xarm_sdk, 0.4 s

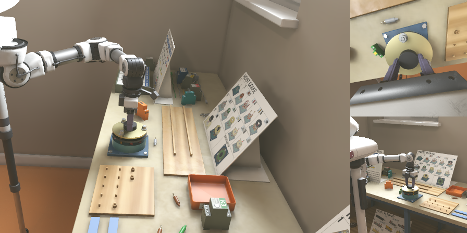R 683 -108 101, 0 0 -100, -2 -100 0, 49. Base. Camera 692 -1167 684, 13 88 -45, 99 -9 11
arm.set_servo_cartesian([683.4, -108.1, 100.8, -179.9, 0.3, -1.4])
arm.set_gripper_position(377)
base.move(0.0, 0.0, 0.0)

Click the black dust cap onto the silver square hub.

arm.set_servo_cartesian([683.3, -108.3, 88.7, -180.0, 0.1, -1.3])
arm.set_gripper_position(332)
base.move(0.0, 0.1, 0.0)
